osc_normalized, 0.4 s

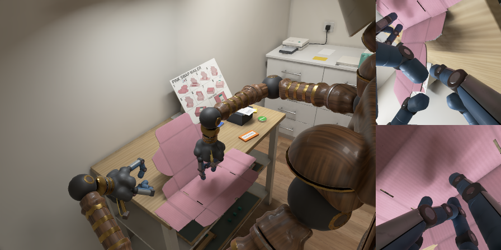R 570 36 868, 8 0 -100, 100 -2 8, 0, tips 0 28 159, 32 5 189, -1 38 191, -32 3 189. L 687 291 929, 5 -79 -62, -9 61 -79, 8, tips 0 -5 176, 31 0 136, 0 -33 134, -31 0 134. Base. Camera -8 702 1683, 60 -59 -54, -74 -67 -10

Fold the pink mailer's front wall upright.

[0.007, -0.001, -0.004, 0.000, 0.000, 0.000, 1.00, 0.000, 0.000, 0.000, 0.000, 0.000, 0.000, 0.000, -0.008, -0.002, 0.000, 0.000, 0.000, 0.007, -0.001, -0.005, 0.000, 0.000, 0.000, 0.84, 0.000, 0.007, 0.001, 0.009, 0.000, -0.024, 0.001, -0.006, 0.000, -0.012, -0.001, -0.007, -0.028, 0.003, 0.000]
